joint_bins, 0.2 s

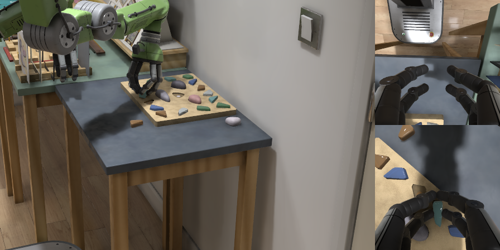R joints -38 13 61 16 122 143 29, 425 61 41, -25 -23 -94, -67 75 0, 0, tips 18 -8 145, 18 6 144, -18 14 146, -18 -13 146. L joints -5 -59 42 133 62 -150 -23, 220 187 75, 3 0 -100, 0 100 0, 30, tips 18 23 147, 18 -23 146, -18 -23 147, -18 23 146. Torso joints 700. Base. Camera -178 -1640 757, 37 83 -42, 92 -40 2

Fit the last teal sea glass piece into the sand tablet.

128 128 127 129 129 127 129 1 128 128 128 128 128 128 128 128 128 128 128 128 128 128 128 128 128 128 128 60 128 128 128 128 128 128 128 128 128 128 128 128 128 128 128 128
